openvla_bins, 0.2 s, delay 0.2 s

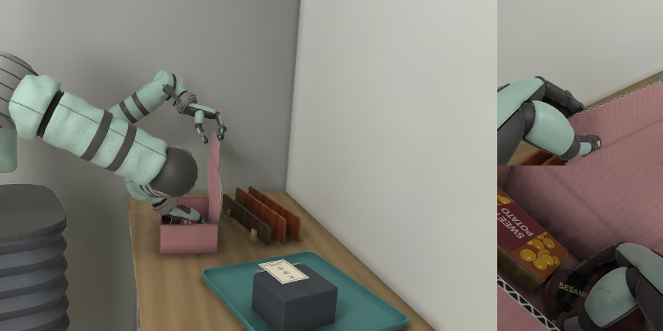R -150 187 1262, -3 92 39, 97 -6 22, 49, tips 14 8 105, 18 70 106, 4 69 105. L -97 -71 1337, 17 93 -33, -98 13 -13, 18, tips 13 -23 105, 18 -55 106, 4 -54 105. Base. Camera 1371, 5 -97 -25

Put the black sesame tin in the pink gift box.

128 128 128 128 128 128 107 128 128 128 128 128 128 128 128 128 128 128 128 128 128 128 56 128 128 128 128 128 128 128 128 128 128 128 128
